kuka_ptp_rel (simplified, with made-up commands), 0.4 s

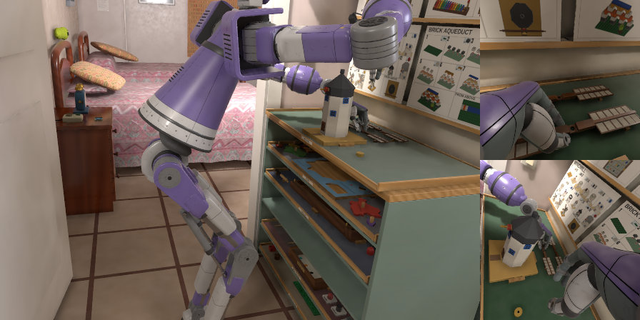R joints 125 65 -77 121 95 -69 13, 459 -162 1085, 1 0 -100, 71 70 0, 28, tips 15 25 124, 23 68 125, 6 68 126, -10 40 66. L joints 85 39 -71 76 73 -31 41, 645 107 829, 0 -58 -82, -100 1 -1, 4, tips 15 -32 125, 16 -59 126, 7 -44 75, -10 -40 66. Torso joints 408. Base. Camera -307 -1200 1235, 30 89 -35, 95 -30 5

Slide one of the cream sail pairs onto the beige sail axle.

L: PTP_REL {A1 1.44, A2 1.21, A3 0.76, A4 2.69, A5 -0.89, A6 -2.44, A7 2.26}
L: GRIP(0.0)
L: SET_thumb({thumb_x 0.9, thumb_y -9.1, thumb_z -2.8})
L: SET_index({index_x 1.7, index_y 7.1, index_z -3.4})
L: SET_middle({middle_x 0.1, middle_y -0.1, middle_z -4.8})
L: SET_ring({ring_x 0.0, ring_y -0.1, ring_z -4.6})
